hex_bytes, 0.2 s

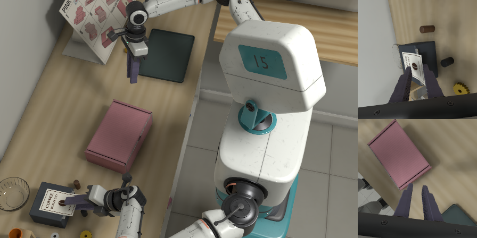R -134 1377 1032, -10 96 -25, -40 19 90, 22. L -309 1486 602, -80 58 17, 56 82 -12, 28. Base. Camera 2399, 2 85 53, 100 -2 0

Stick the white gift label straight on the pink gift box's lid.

7FD8087FD800800800D30800801804800800800FFE800800800
